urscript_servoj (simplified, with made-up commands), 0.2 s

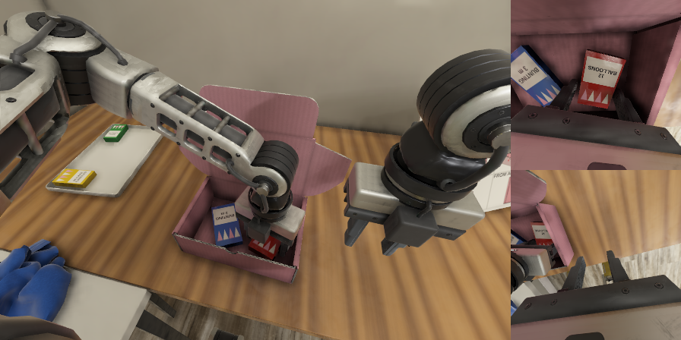R joints 122 35 -112 132 -71 72 -90, 295 -103 147, 0 0 -100, -3 -100 0, 40. L joints 98 21 -115 118 -94 67 -100, 323 47 21, 0 0 -100, -28 -96 0, 66. Torso joints 336. Base. Head 14 45. Camera 119 20 431, 69 17 -71, 24 -97 0
right: servoj([2.1338, 0.6098, -1.9467, 2.2952, -1.2377, 1.2609, -1.5641])
right: rq_move(162)
left: servoj([1.7160, 0.3669, -2.0038, 2.0675, -1.6353, 1.1741, -1.7447])
left: rq_move(102)
set_torso([0.336])
set_base([0.000, 0.000, 0.0000])
set_head([0.2450, 0.7861])

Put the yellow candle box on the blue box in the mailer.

left: servoj([1.7837, 0.3927, -1.9391, 2.0969, -1.5429, 1.2278, -1.7660])
